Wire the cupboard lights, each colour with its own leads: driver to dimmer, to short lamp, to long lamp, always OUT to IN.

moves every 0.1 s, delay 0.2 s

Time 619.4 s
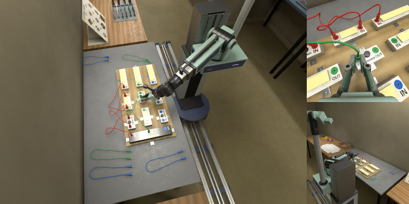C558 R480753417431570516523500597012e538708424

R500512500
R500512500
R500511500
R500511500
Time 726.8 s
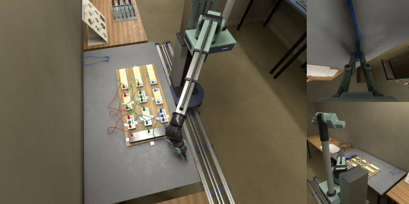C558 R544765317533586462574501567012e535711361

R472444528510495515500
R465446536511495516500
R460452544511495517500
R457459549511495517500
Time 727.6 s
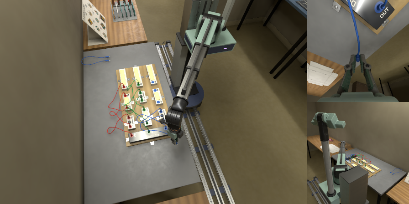C558 R526737338507598484565508575012e532680371

R458482564511495518500
R459485565511495518500
R462488568511495518500
R465490569512494518500
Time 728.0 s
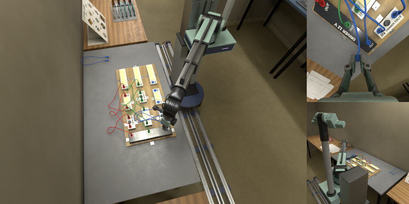C558 R511729360486599497558510581012e530674384

R468493571512494518500
R472496573512495518500
R477499574511495518500
R482502575511495517500
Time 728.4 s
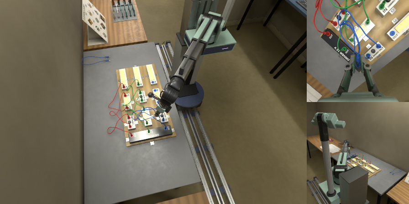C558 R502727379470595507552510585012e531675399

R489505576511494517500
R496508576511495517500
R506512574511495518500
R514516572511495517500
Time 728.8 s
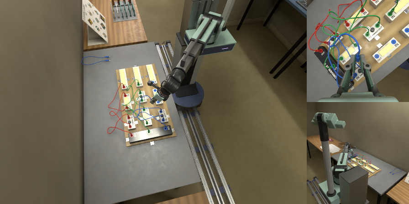C558 R497728402453587515545509589012e537680418

R524520568511495517500
R532524563511495517500
R539529556511495517500
R543533547510495516500
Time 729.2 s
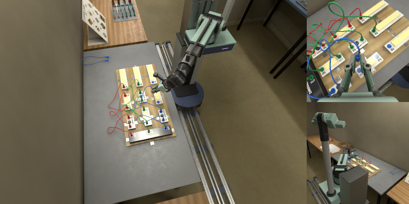C558 R502733424436574522538506592012e552691436

R538534534509495513500
R527533522507496510500
R505526510505498506500
R484519503
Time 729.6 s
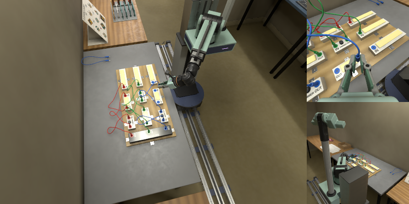C558 R514743439424559525533502595012e568706447

R469512499501500501500
R465507498
R473503498
R484501499
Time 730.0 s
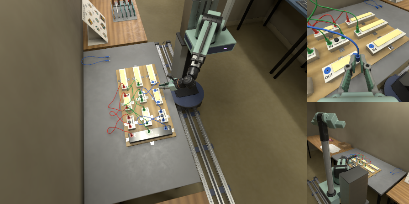C558 R509749440421556526532500595012e564711447

hold
hold
hold
hold
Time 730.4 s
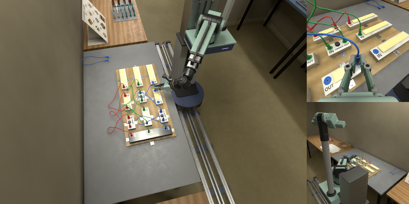C558 R505749440421556526532500595012e560711446

hold
hold
R500503500
R500506500
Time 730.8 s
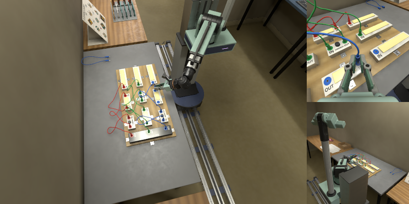C558 R505749440421556526531500595012e560711446

R500507500
R500507500
R500506500
R500505500
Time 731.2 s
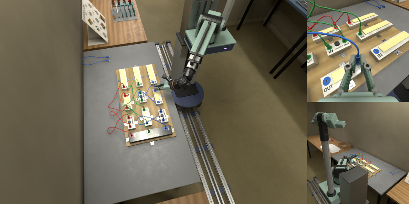C558 R505751440421556526532500595012e560713446

R500504500
hold
hold
hold
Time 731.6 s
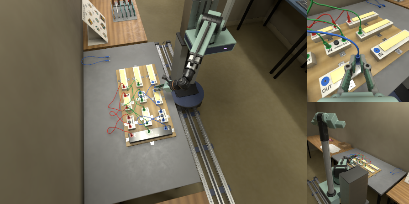C558 R505752440421556526532500595012e560714446

R500504500
R500507500
R500510500
R500511500
R500511500
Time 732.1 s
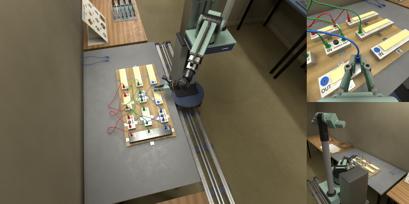C558 R505754440421555526531500595012e560715446

R500512500
R499512500
R499511500
R499511500
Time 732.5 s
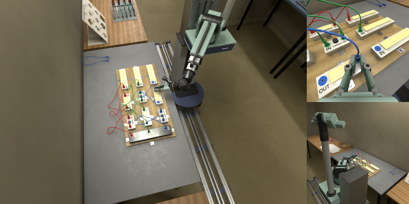C558 R505755440420554526531500595012e561717446

hold
hold
R499504500
R499499501
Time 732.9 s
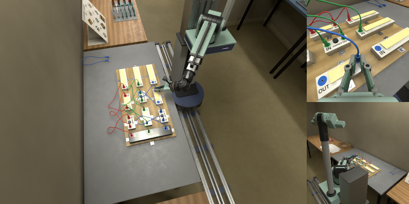C558 R505756440420553526531501595012e561718446

R499498501
hold
hold
hold
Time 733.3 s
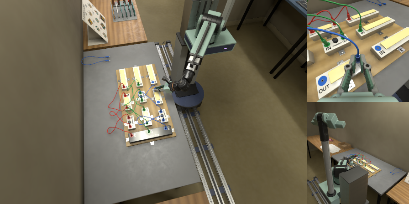C558 R505756440421556526531500595012e560716446

R500498501500500500510
R500498501500500500508
hold
hold
R504497498
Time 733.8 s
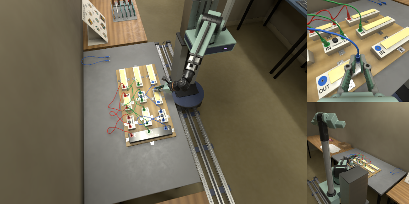C558 R505755440421556526531500595022e560716446

R510491496
R513482495500500499500
R511474497500499496500
R503463502499498492500
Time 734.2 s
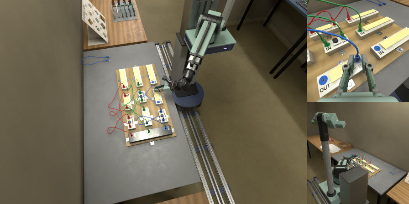C558 R506754439421556526531500595020e562714446

R494450509499497487500
R482444518498496483529
R471445527498495481500
R459454535498495481500
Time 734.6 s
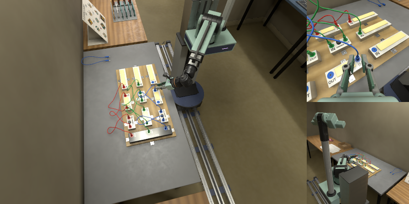C558 R506739441428565524529497596020e559699449

R451465540498495481500
R445476544499495481500
R442485546499495481500
R440493547499495481500
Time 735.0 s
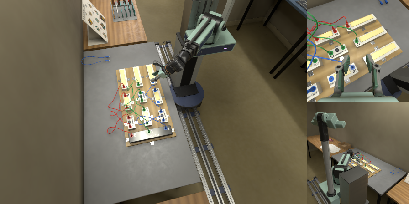C558 R495728451441578519524495597049e542682461

R440498547498495481500
R440503547498496481500
R440505547498496481500
R440508546498495481500
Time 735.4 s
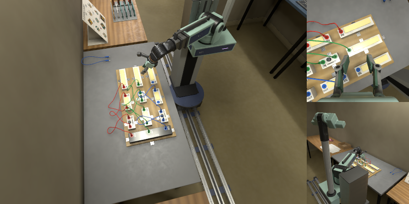C558 R477725466458589515517492598049e518676474

R440511546499495481500
R440513546499495481500
R440515546499495481500
R440516546498496481500
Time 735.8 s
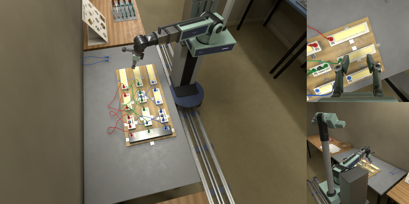C558 R458728480476597511510492599049e491675486

R441518545498496481500
R441520545498496481500
R441521544499495481500
R441522545499495480500
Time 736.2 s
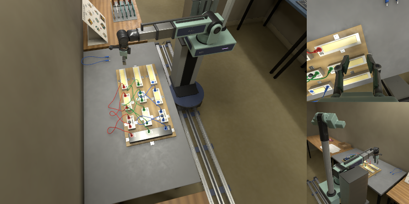C558 R440733495496600508504492600049e462678499

R442523544499495480500
R442524544499496480500
R442525543498496481500
R443527543498496481500
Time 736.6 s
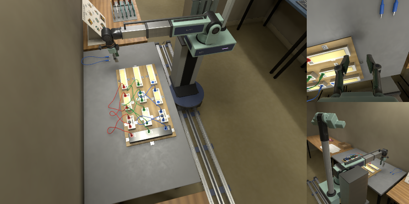C558 R422740509517598506497494600049e433685511

R443529543498495481500
R448528539499495482500
R457527532499496485500
R470520522499497489500
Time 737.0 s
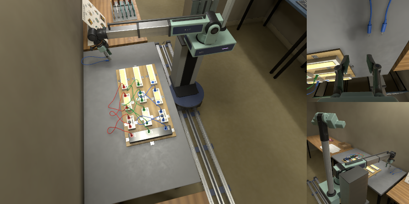C558 R404748522537593505492498600049e405696523

R484513513
hold
hold
hold
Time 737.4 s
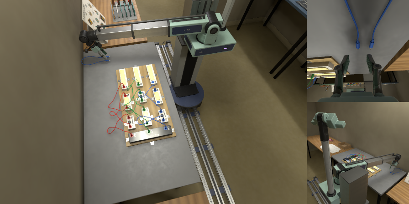C558 R395755530548588505488500599049e393703528

R499515498501501498478
R498528497501502495500
R498533497
R498529498501501496500
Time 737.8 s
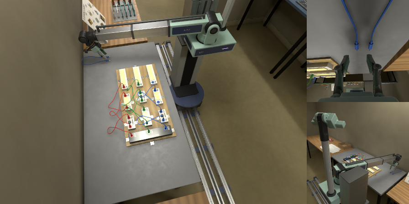C558 R395756530549587506489500599043e391706527

R499519499
R500513499
hold
hold
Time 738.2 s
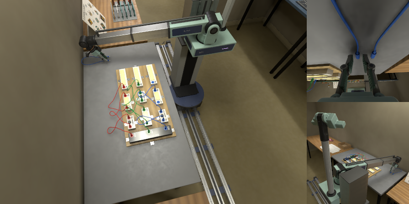C558 R394765529553585506490500599027e389714527

hold
R500501500500500500473
hold
hold
hold
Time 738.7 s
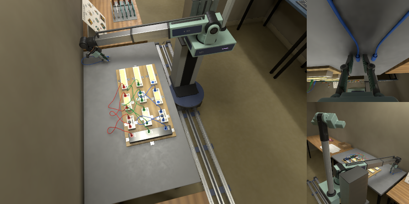C558 R394766529553585506490500599027e389714527

hold
R500501501
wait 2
R506491497501501504500
R515482493502503508500
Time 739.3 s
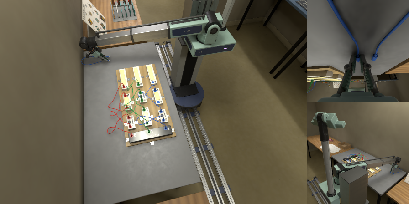C558 R394766529553585506490500599012e389714527

R530472483503505514500
R545468475504507518500
R555469469505507521500
R561472466505508522500
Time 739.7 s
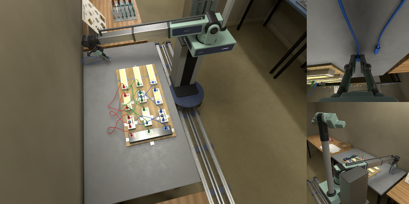C558 R403758523540591506495495600012e402706523

R563476465505508523500
R564479464505508523500
R565482463505508523500
R566484463505508523500
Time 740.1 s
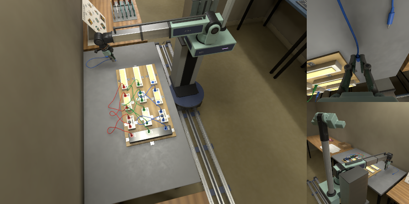C558 R420751514520597509505489599012e433694512

R565485463505508523500
R566486463504508523500
R566488463504508523500
R566489463504508523500
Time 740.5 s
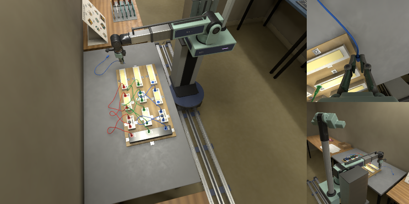C558 R440746502497599515516486598012e466689500

R566491463505509523500
R566492462505509523500
R567493462505508522500
R567494462505508522500
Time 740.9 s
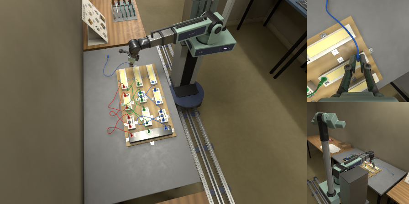C558 R461743489474594522529486595012e498689487

R567495462505508523500
R566496461505508523500
R566499461505509523500
R566501461505509523500
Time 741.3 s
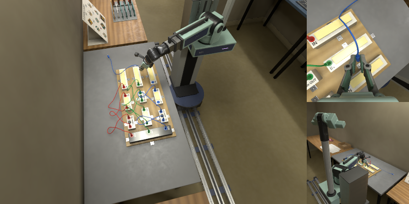C558 R481742477455584531540488591012e527692475

R566505462504508523500
R564509464504508523500
R554515470503507520500
R539519477503506516500
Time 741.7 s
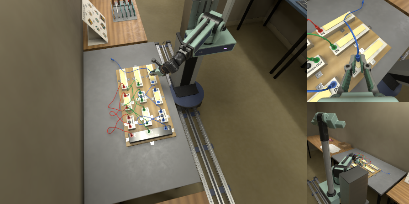C558 R502743465439568540550494586012e551700462

R513519486502504510500
R488516493501502505500
R471511498
R465506500
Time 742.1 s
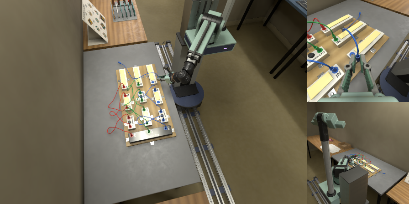C558 R509748459432557545555499583012e560709454

R473503500
R484501500
hold
hold
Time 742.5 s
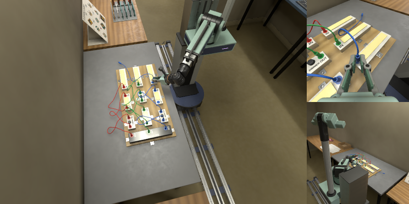C558 R500750459432557545555500583012e552711453

hold
hold
R500502500
R501504501
R501506501
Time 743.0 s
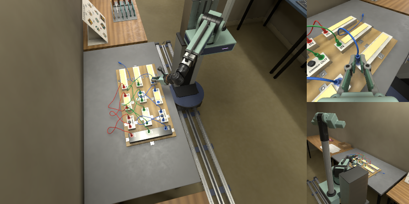C558 R500750459432557545555500583012e552711453

R501506501
R500506500
R500505500
R500504500
